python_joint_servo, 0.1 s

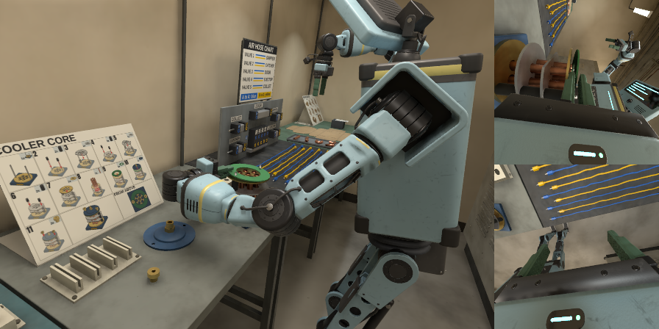R joints 4 128 21 114 129 -85 31, 339 -369 405, 0 0 -100, 0 -100 0, 110. L joints 45 28 -24 63 126 -100 -4, 461 184 162, -27 -96 0, -8 2 100, 8. Torso joints 508. Base. Camera 26 965 493, 41 -85 -32, -89 -45 9
right.servo_j([0.063, 2.232, 0.365, 1.982, 2.255, -1.490, 0.547])
right.gripper.move(0.110)
left.servo_j([0.791, 0.491, -0.413, 1.099, 2.199, -1.738, -0.073])
left.gripper.move(0.008)
torso.move(0.508)
base.move(0.000, 0.000, 0.000)

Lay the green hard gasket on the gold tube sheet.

right.servo_j([0.064, 2.233, 0.366, 1.982, 2.256, -1.490, 0.548])
left.servo_j([0.824, 0.510, -0.407, 1.033, 2.198, -1.788, -0.090])
left.gripper.move(0.009)
